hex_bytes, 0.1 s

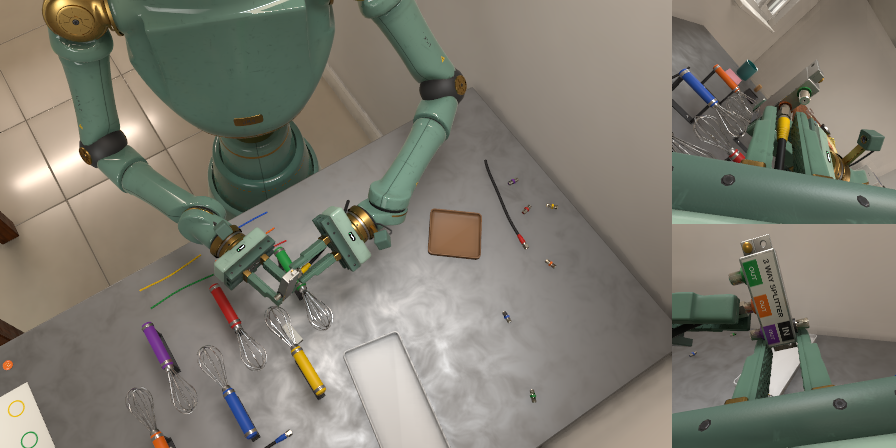R -98 1113 355, 75 2 -67, -65 -19 -73, 25. L -65 1082 384, -76 -1 -65, -51 -60 61, 17. Base. Camera 1337, 0 92 40, 100 0 0

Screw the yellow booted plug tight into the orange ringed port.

800800800800800800FFF8018027FC7B48076CFEE3800800800
